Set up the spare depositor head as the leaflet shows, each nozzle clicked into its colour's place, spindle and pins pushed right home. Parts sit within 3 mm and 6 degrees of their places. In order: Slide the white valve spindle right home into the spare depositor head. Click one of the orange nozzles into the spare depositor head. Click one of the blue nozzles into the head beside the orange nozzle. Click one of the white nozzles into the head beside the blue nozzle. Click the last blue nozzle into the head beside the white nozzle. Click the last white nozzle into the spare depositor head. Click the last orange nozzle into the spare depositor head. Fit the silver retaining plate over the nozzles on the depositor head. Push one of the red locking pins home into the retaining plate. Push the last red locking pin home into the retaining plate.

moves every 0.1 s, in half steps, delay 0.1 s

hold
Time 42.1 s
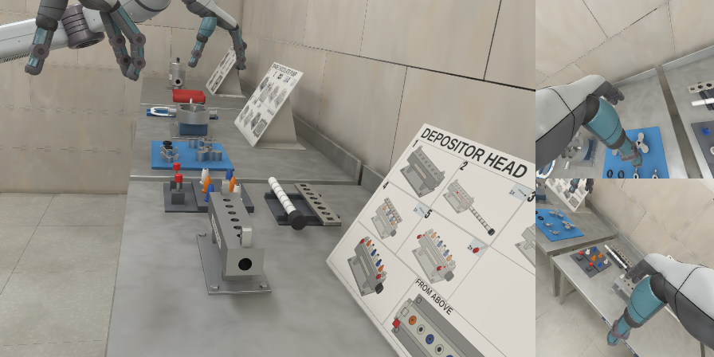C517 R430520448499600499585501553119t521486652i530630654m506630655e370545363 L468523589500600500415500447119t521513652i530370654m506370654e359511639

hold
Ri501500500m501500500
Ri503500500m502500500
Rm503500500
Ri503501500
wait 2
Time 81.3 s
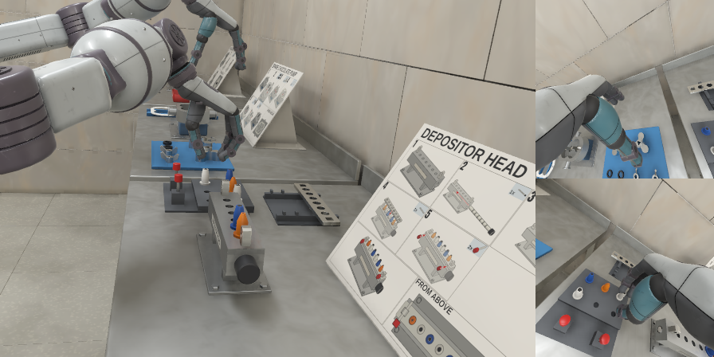C517 R473569523500600500597499522026t521534653i534581654m509581654e423532404 L468523588500600500415500447119t521513652i530370654m506370654e359511640

R479514597e553488580
R481520583e542494568
R486526562501500502500
R492528533
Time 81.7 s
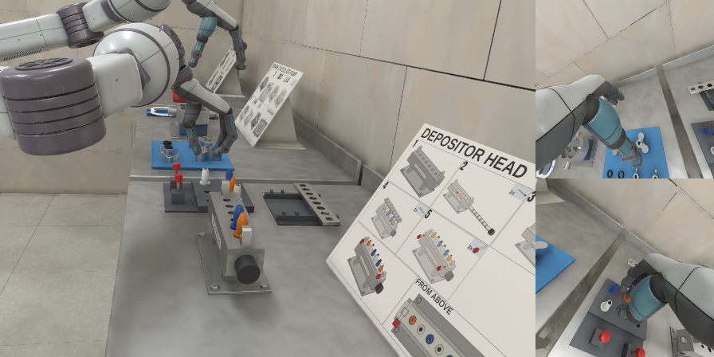C517 R469573541500600500598500522026t521534653i534581654m509581654e432530419 L468523589500600500415500447119t521513652i530370654m506370654e359511640

R497526510
R498518501
hold
R500500500
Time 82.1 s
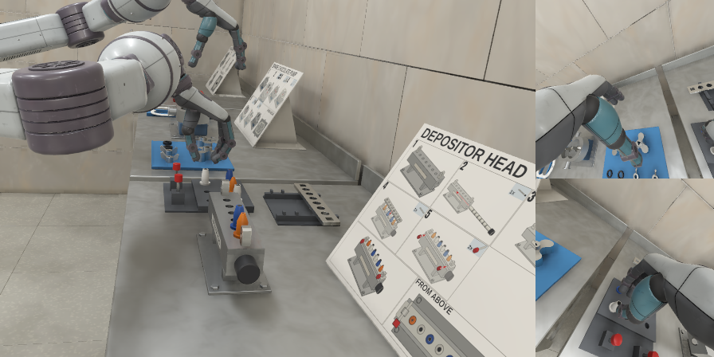C517 R468577542500600501597500522026t521534653i534581654m509581654e433531420 L468523588500600500415501447119t521513652i530370654m506370654e359511640

hold
R500502500t500501500i500499500m500499500
R502514499t500502500
R500528497497500500500t501508498i500496499m500497499
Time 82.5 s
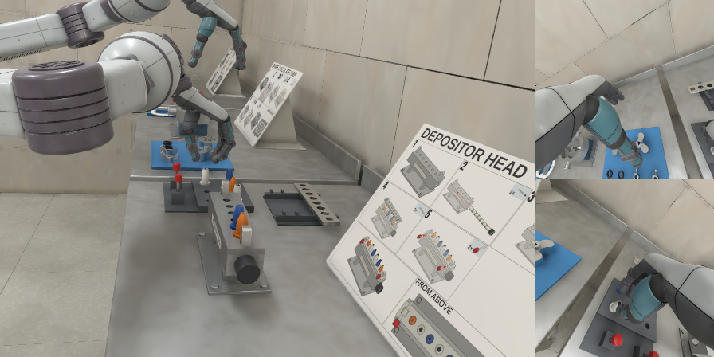C517 R469578542500600501597500522025t521535653i534580654m509580654e433531420 L468523589500600500415501447119t521513652i530370654m506370654e359511640

R499542498t500499500i500501500m500501500
R500548500t500506499i500497499m500498499e502524499
R501542502t501510498i499495499m499495499e502522499
R500532500t501517496i499492498m499492498
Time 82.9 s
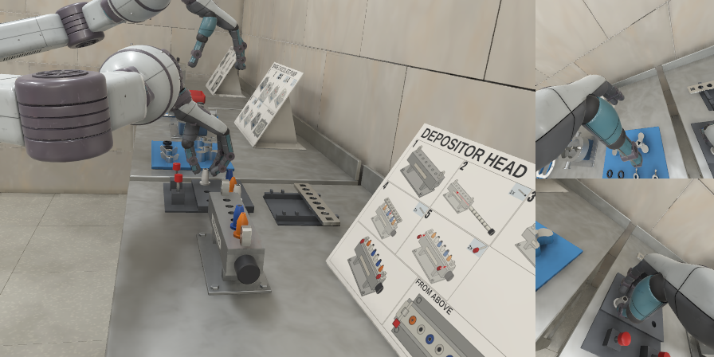C517 R469587542500600500597500522016t522541652i533577654m509578653e433535420 L468523589500600500415500447119t521513652i530370654m506370654e359511640

R500516500t499495501i500502501m500502501
Rt499490503i501505502
Rt499488503i501506502m501506502
Rt500494501m500502501
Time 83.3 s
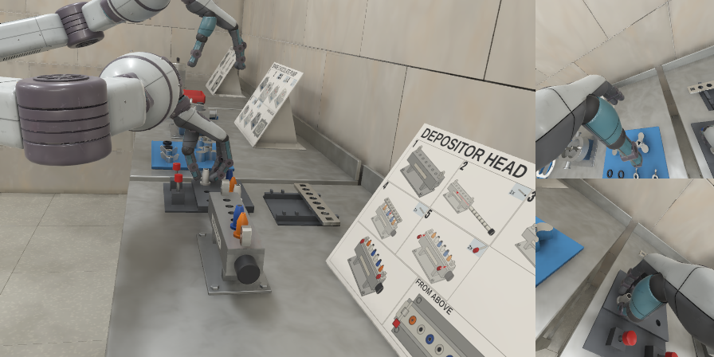C517 R468589542500600500597500522023t521537653i534579655m509580654e433535420 L468523589500600500415501447119t521513652i530370654m506370654e359511640

Rt500502500i500498500m500499501
Rt500508500i500494500m500495500
Rt500507500m500495500
R500500500t500506500i500494500m500494500
